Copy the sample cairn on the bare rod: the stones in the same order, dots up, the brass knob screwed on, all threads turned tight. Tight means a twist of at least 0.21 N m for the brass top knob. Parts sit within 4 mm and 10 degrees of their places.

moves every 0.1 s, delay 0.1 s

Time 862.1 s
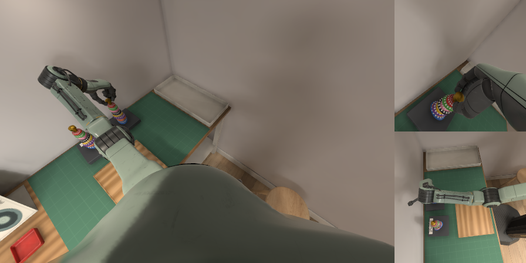C558 R376640390500600501542499591025t518532648i531575650m508576650r487550569e429606305

Rt501499500i500501500m500501500
R500500500t500498500i500502500m500501499
Rt500497500i500503500m500502499
R500500500500499500500t500499500m500502499
R500500500500496500500i500501500m500501500
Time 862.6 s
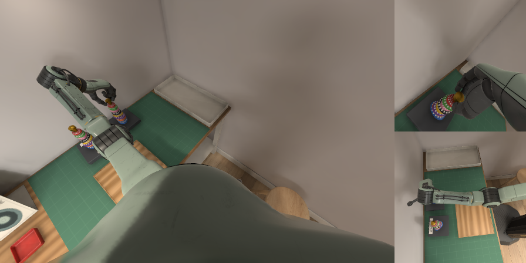C558 R376640390500600501542499591029t518530648i531578650m508578650r487549570e429606305

R500501500499490500500t501502500i500502500m500502500r500499504
R500500500499481500500r500499507
R501500500500473500500r500499507
R502500500500468501500r500500506
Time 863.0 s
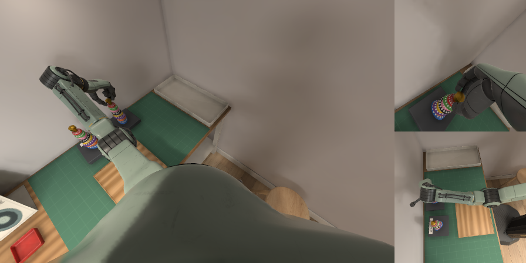C558 R376640389501600500521500598030t519531648i531580650m508580650r487548575e434614304

R501500500500464501500
R500500501500462501500
R500500500500462501500
R501500500500461500500
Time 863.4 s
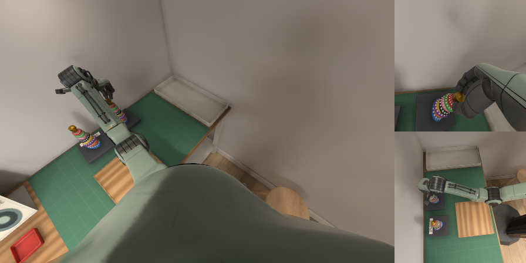C558 R376640389501600500466500594030t519531648i531581650m508580650r487548579e443622306

R501500501499461500500
R501500501499462501500
R500500501499462501500
R500500500499462501500
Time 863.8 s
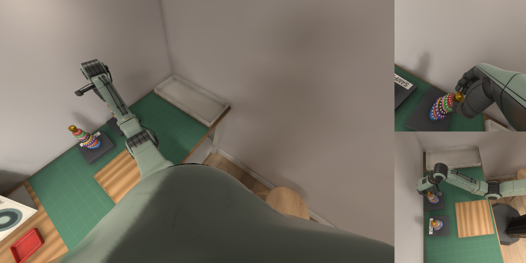C558 R376640389501600501419500558030t519531648i531581650m508580650r487548579e449618314

R500499500499463501500
R500499500499465501500
R501499501499470501500
R501500500499475501500i500498499
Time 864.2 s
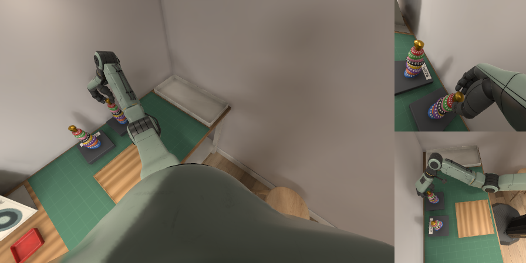C558 R376640389500600501400500507030t520531649i531581650m508580650r487548579e450605323

R500499500499481500500i500494499m500496500
R500499500499488500500i500495500
R500499500500497500500m500496500
R500500500500505500500i500501500m500496500
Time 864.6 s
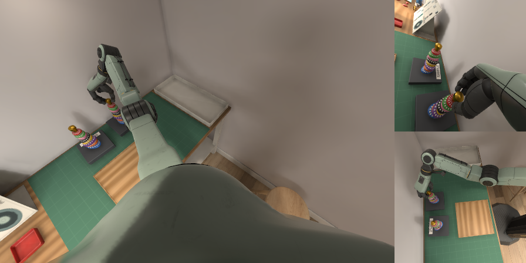C558 R376640390500600500402500482026t519531648i531576650m508577650r487548579e449596327

R500500500500513500500m500496500
R500500500500520500500m500495500
R500501499500525500500t500504500i499497500m500499500
R501501499500530500500t501508498i499495499m500498498r500501497
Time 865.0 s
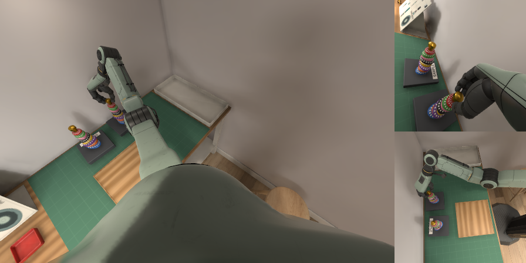C558 R376640390500600500400500506025t519531649i531577650m508574650r487548579e450608322

R501500499500534500500t502512497i499493498m500496497r500500496
R500500500500537500500
R500500500500538500500t502510498i499494499m500494498r500500497
R500499499500538499500r500500497
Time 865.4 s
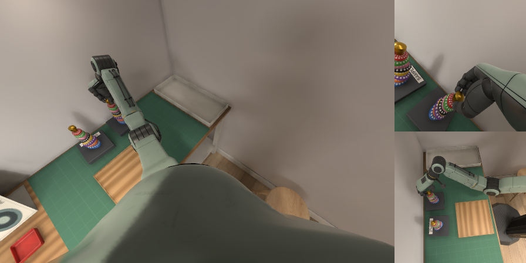C558 R376640390499600500417500556022t519533648i531575649m508574649r487548575e449620312

R499499499500538499500r500500497
R499500500501538499500r500501497
R499500499501538499500r500501497
R499500499500538499500
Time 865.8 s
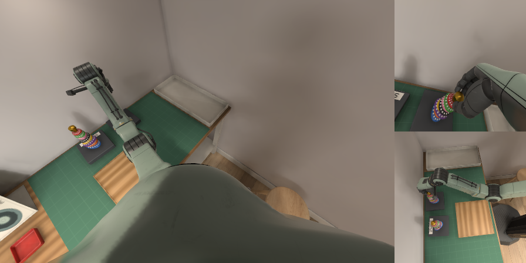C558 R376640390499600500462500593022t519533648i531575650m508574650r487549571e443621306

R499500499500539499500r500501497
R499500499500537498500
R499499499500533498500
R499499500500527499500t502506499i500497499m500497499
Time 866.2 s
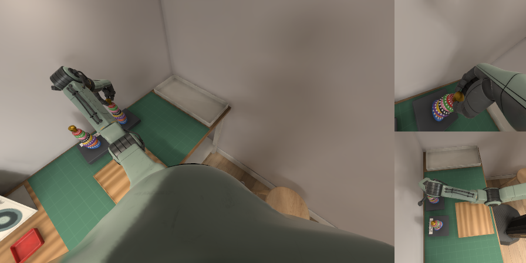C558 R376640390499600500519500598022t518533648i531575650m508574650r487550568e433612305

R499499500500518499500t500501500i500499500m500499500r500500501
R499499499500509499500t501500500i500501500m500501500
R499500499500499499500t501499500
R499500500500489500500i500501500m500501500
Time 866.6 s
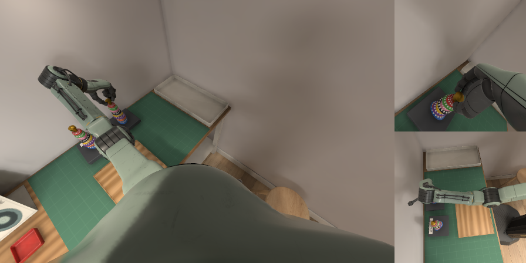C558 R376640390500600500540500591025t518532649i531576650m508576650r487550569e430607305

R500500500500480500500t500499500i500501500
R500500500500472500500t500498500i500503500m500502500
R500501500500466500500m500502499
R500501500500463500500
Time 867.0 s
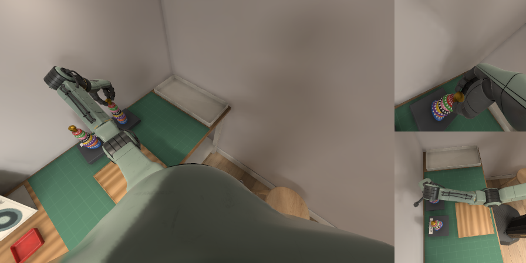C558 R376640390500600500507500600028t518531649i531578650m508578650r487550569e437617304

R501500500499462500500t500501500
R501500500499461501500i500502500m500502500r500499504
R501500500499461501500t501501500r500499506
R501500501500462501500t501501500r500499507
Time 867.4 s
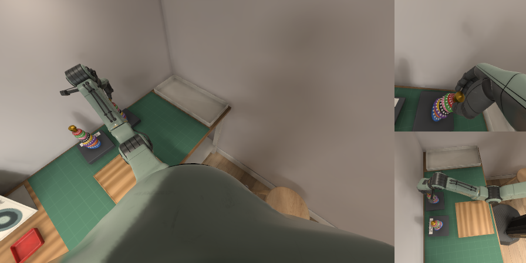C558 R376640389501600500449500586030t518531649i531580650m508580649r487550571e446622308

R500500501500462501500r500499506
R500500500499462500500r500499504
R501500501499462500500
R501500501499463501500r500500501
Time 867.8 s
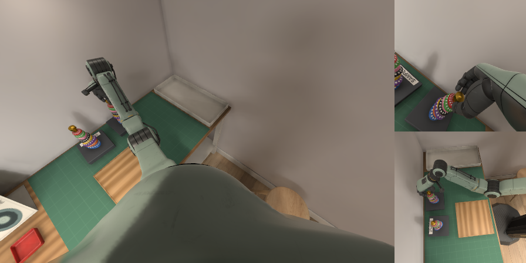C558 R376640389501600501410500543031t519531649i531581650m508580650r487548578e450616317

R501499500498466501500
R501499500498471501500
R500499500499475500500t500502500i500497500m500499500r500500501
R500500500500482500500t500505500i500494500m500496500
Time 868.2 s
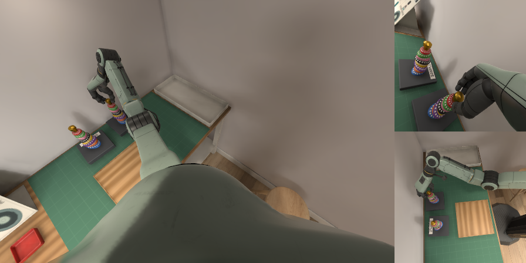C558 R376640389500600500400500495030t519531649i531581650m508580650r487548579e450600325

R500499500500489500500i500494500
R500499500499495500500t500499500i500494500m500495500
Ri500499499m500495500
R500500500m500495500
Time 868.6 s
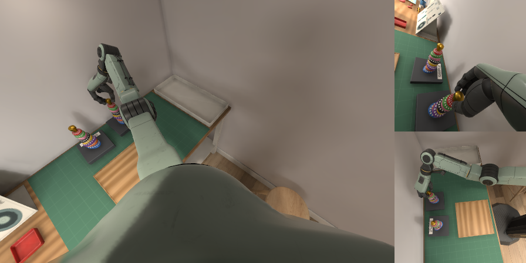C558 R376640390500600500402500480025t520532649i531576651m508576650r487548580e449594328

Rt500507499i499496499m500500499r500500499
Rt501512498i499494499m500499499r500500497
Rr500500496
R501500500i499494499m499497499
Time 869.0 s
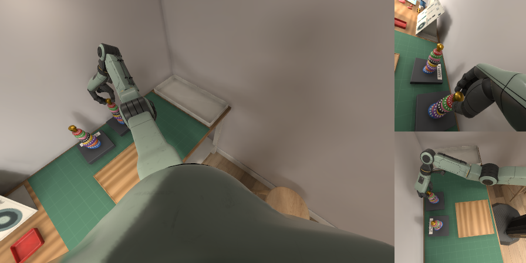C558 R376640390500600500402500481023t520533649i531575650m509575650r487548578e449594328

Rr500500497
Ri499493498r500500497
Rr500500497
Rr500501497
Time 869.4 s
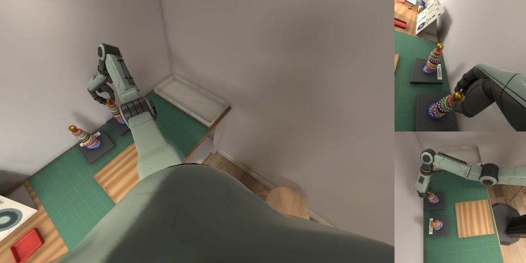C558 R376640390500600500402500481022t519534649i531575650m508575650r487549574e449594328

Rr500501497
R501500500500502500500r500501497
R501500500500506500500t501510497i499493498r500501497
R501500500500512500500
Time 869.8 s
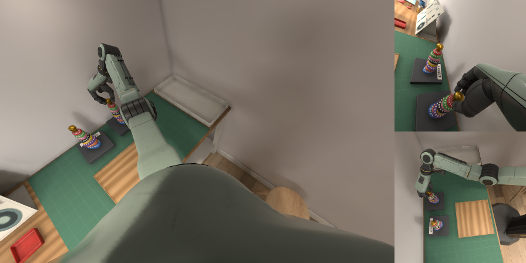C558 R376640390500600500401500483022t519534649i531575650m508575650r487550570e450597327

R500500500501518500500t502511497i499492498m500496498r500501498
R500500500501523500500r500502499
R500500500500528500500i498492498
R500500500500533500500
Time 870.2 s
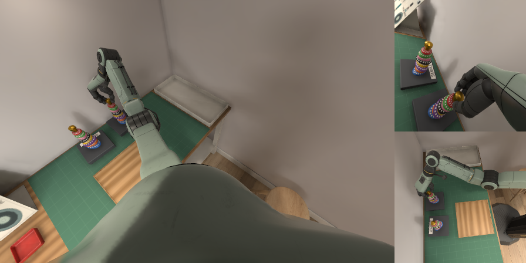C558 R376640390500600500401500514022t519534648i532574650m508575649r487552568e451611320

R500500500500536500500
R500500500500537499500
R500500500500537499500
R500500500500538499500
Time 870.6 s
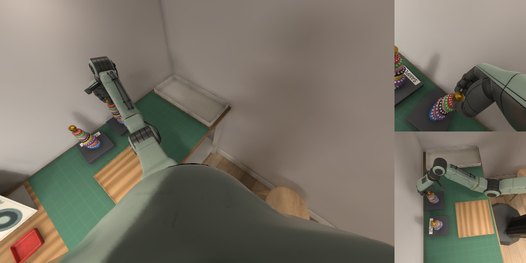C558 R376640390499600500423500564022t519534648i531575650m508575649r487552568e448621311

R500500500500538499500
R500500500501538499500
R500500500501538499500
R500500500500538499500
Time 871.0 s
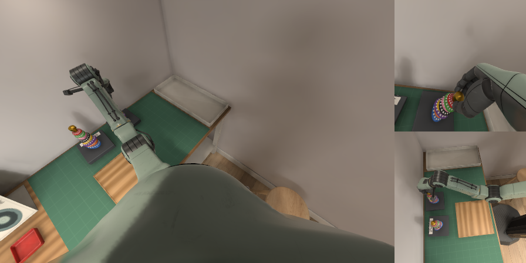C558 R376640390499600500472500596022t519534648i531574650m508575649r487552568e441621305

R500500500500538498500
R500500500500535498500
R500499500500529499500t502509498i499494498m500498499
R500499500500520499500t501503500i500498500m500499500
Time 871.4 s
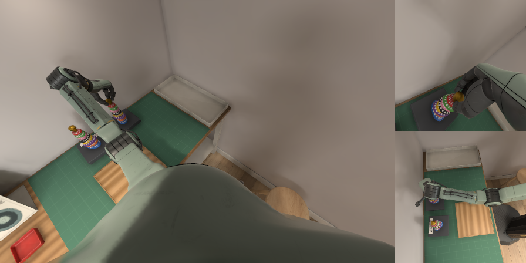C558 R377640390499600501527500596022t518533648i531574650m508575649r487552568e432611305

R500499500500511499500t501500500i500501500m500501500
R500499500499502499500t501500500
R500500499499493500500t501500500i500501500m500501500
R500500500500483500500t500499500i500501500m500501500
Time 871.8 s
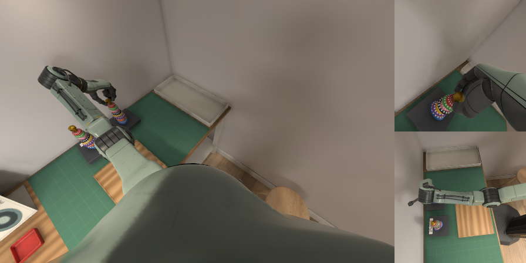C558 R376640390500600500538500592025t518532649i531576651m508576649r487552568e431608305

R500501500500474500500t500497500i500503500m500503500
R501501500500467500500
R501500500500463500500t500499500r500499501
R501500500500462501500t501501500i500503500m500501500r500498505
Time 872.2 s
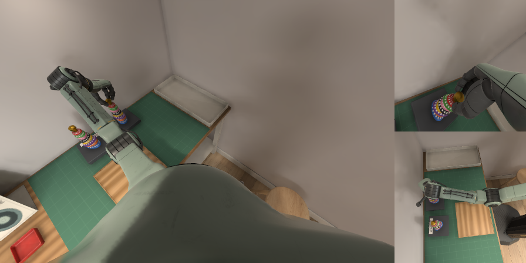C558 R376640390501600500496500600030t518529649i531578651m508579649r487552568e439619305

R500500500499461501500t501502500m500501501r500497508
R500500500499461500500r500497508
R500500500500462501500i500500499m500501500r500499506
R501501500499462501500t500501500r500500504
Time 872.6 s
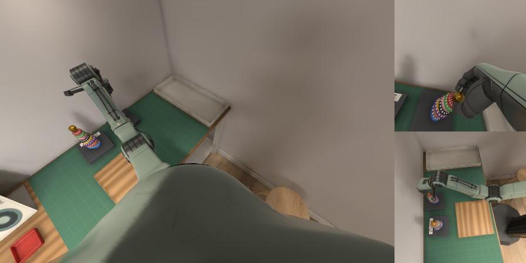C558 R376640389501600501441500581030t519531649i531581651m508580650r487548576e447622309

R501500501499461501500
R500499501499462501500
R500500500499463501500
R500499500499464501500
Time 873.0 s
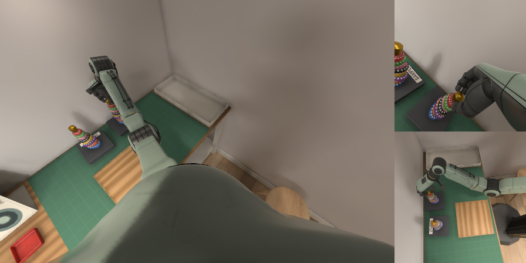C558 R376640390501600501406500535030t519531649i531580650m508580650r487549579e450613318

R501499500499469501500
R501499500499474501500t500501500
R501500500499480500500t500505500i500497500m500496500
R500499500500487500500t500506500i500496500
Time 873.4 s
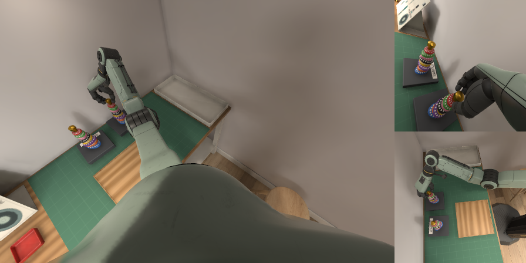C558 R376640390500600500401500490029t519532649i531580650m508580650r487549579e450598326

R500499500500496500500t500505500m500496500
R499499500500504500500t500500499i500501500m500495500
R499500499500513500500t500504499i499499500m500499500
R500500499500520500500t500509498i499497499m500499499r500500499
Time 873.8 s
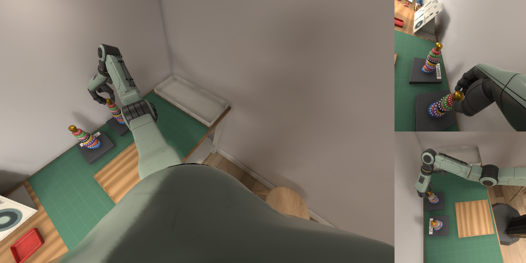C558 R376640390500600500401500488025t519533649i531578650m508576650r487549579e450601325

R500500499500524500500t501514497i499495499m500497498r500500496
R500500500500530500500t503514497i499495499m500495498
R499500500500534500500r500500496
R499500500500536500500t503512497i499494499r500500497
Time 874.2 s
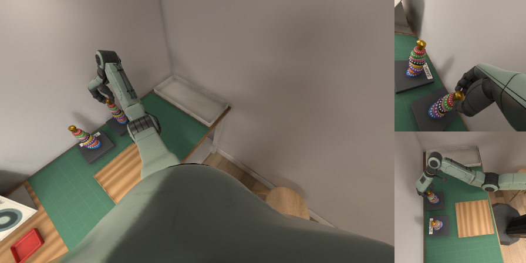C558 R377640390500600500404500529022t519536649i531578650m508576650r487549576e450615317

R499500500500537500500r500500497
R499500500501538500500r500501497
R499500500501539499500
R498500500500539499500r500501497
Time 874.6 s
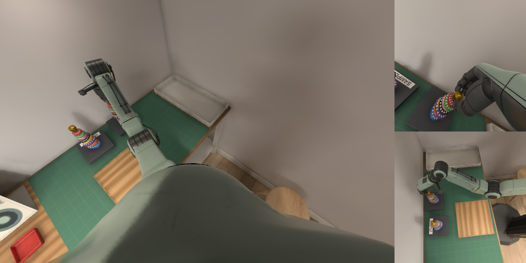C558 R377640390499600500435500576022t519536649i531577650m508576650r487549572e447622309

R498500500500539499500
R499500500501539499500r500501497
R499500501501539499500
R499500501501537499500
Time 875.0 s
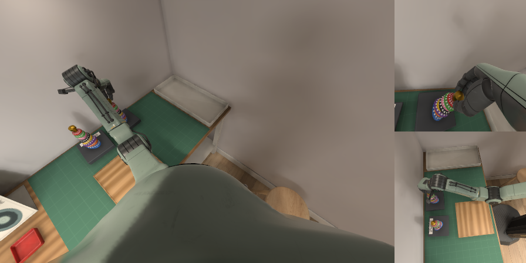C558 R376640389499600500490500599022t518535649i531577650m508576649r487551568e438618305

R499500501500534499500
R499499501500528499500t503508498i500497499m500498499r500501500
R499499501501519499500t501502500i500499500m500499500r500501500
R500499501501511499500t500499500i500501500m500501500r500499500
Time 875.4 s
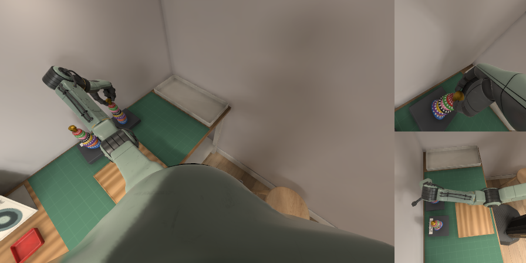C558 R376640389500600500536500593022t518535649i531577650m508576650r487551568e431608305

R500499501500505499500r500499500
Rt501500500i500502500m500501500
Rt501500500m500501500
Rt501498500i500503500m500503500
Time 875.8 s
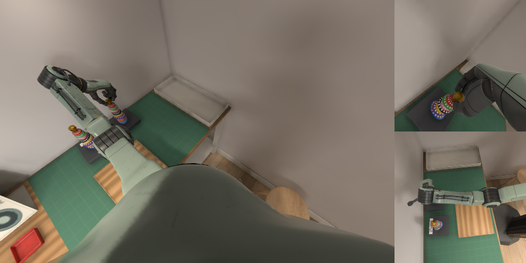C558 R376640390500600500542500591026t517532649i531578650m508577650r487551568e430606305

Rt501498500
Rt501498499
R499501500m500501500r500499502
Rt501500500m500501500r500499506
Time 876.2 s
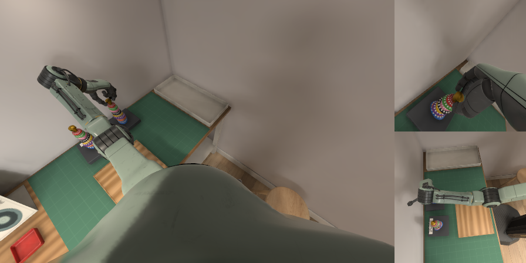C558 R376640390500600500542500591031t518530649i531581650m508580650r487551568e429606305

Rt501501500r500499506
Rr500499507
Rr500499506
hold
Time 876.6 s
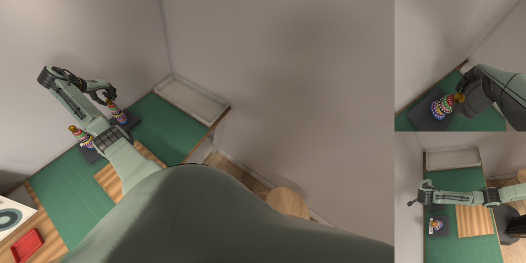C558 R376640390500600500542500591031t519531649i531581650m508580650r487549576e429606305

R500500500500497500500r500500503
R500500500500493500500
R500500500500486500500
R501499500500477501500
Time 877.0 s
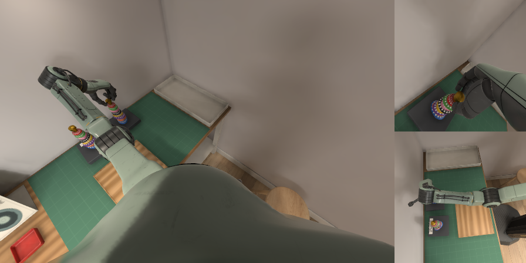C558 R376640389501600500534500594030t519531649i531581650m508580650r487548580e431610305

R501500500500469501500
R501500501500464500500
R500500501500462500500
R500500500500462501500
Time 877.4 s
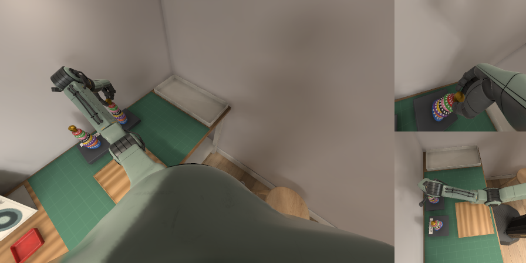C558 R376640390501600500486500599030t519531649i531581650m508580650r487549580e440620305

R501500500499462501500
R501500501499462501500
R501500501499462501500
R500500500499461501500
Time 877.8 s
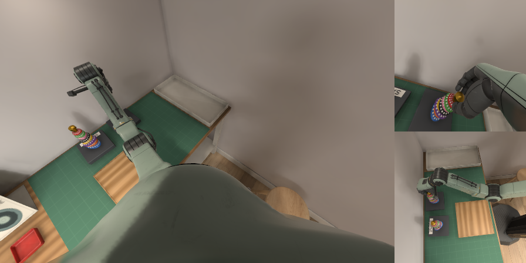C558 R376640390501600500433500574030t519531649i531581650m508580650r487549580e448621311

R500499500500462501500
R500499501500463501500
R500500501499463501500
R501500500499467500500
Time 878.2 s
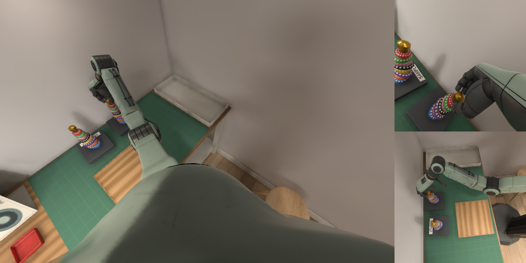C558 R376640390500600501403500525031t519531649i531581650m508580650r487549580e450611320

R501499500499473500500
R500499500499478501500t500503500i500496500m500497500
R500499500499485501500t500505500i500495500m500495500
Rt500501500i500494500
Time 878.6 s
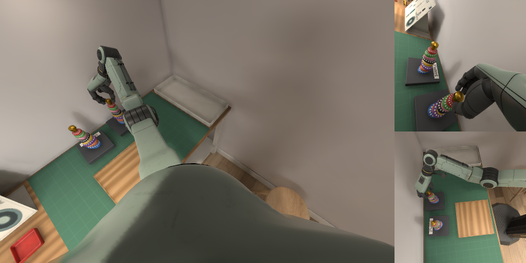C558 R376640390500600500401500485028t519532649i531579650m508579650r487549580e449597327

R500499500500502500500t500499500i500494500m500495500
R500500500500510500500i500499500m500495500
R500500500500517500500t500501500i500498499m500499500
R501500500500522500500t501507499i499497499m500500499r500500499
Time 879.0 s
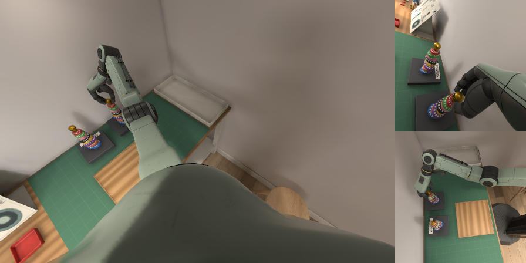C558 R376640390500600500400500493025t519531649i531576651m508574650r487549580e450603324

R501500499500527500500t501511497i499494498m500498498r500500496
R500500500500532500500t502513497i499493498m500495498
R499500500500535500500r500500496
R499500499500537499500i499493498r500500497
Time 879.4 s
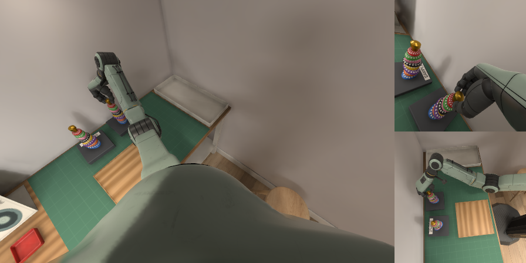C558 R376640390499600500407500537022t519534648i531575650m508574650r487549576e450617316

R500500500500538499500r500500497
R499500500501538500500r500500497
R499500499501538499500r500501497
R499500499500538499500
